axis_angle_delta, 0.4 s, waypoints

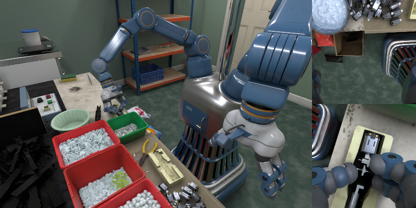R 546 -152 33, -8 52 -85, 97 23 5, 14, tips 0 -19 108, 15 15 107, -15 21 110. L 500 440 208, 0 0 -100, 0 -100 0, 115, tips 0 72 116, 15 -71 117, -15 -71 117. Camera 795 560 510, -47 -71 -52, -83 55 -1

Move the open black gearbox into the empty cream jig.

right position: 0.0 0.0 0.0; gripper: 2.8; thumb: 0.0 -0.8 -0.1; index: 0.0 0.8 0.1; middle: 0.0 0.5 -0.1
